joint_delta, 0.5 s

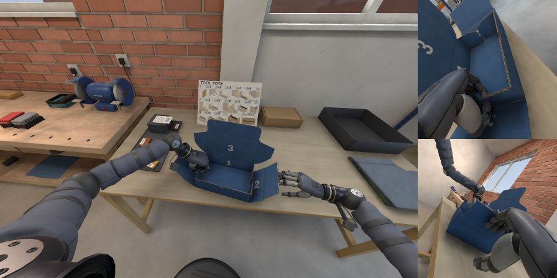R joints 14 50 -25 83 141 -69 -99, 463 -220 76, 13 74 -66, 12 65 75, 62, tips 15 9 125, 21 85 125, 4 85 125, -12 86 122, -28 88 109. L joints 44 42 -55 95 81 -63 -43, 503 131 31, 2 0 -100, -19 98 -1, 0, tips 16 -36 105, 19 -51 108, 6 -45 63, -11 -43 55, -22 -42 51. Torso joints 720. Base. Head 11 43. Camera 129 16 617, 72 15 -68, 20 -98 0

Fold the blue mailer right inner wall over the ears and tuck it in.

R508452493541502547517499t500500499i500500500m500500500r500500500l500500500 L498497498487504497497501t502494498i501506496m500500500r500500501l501500500 T499 B500500500
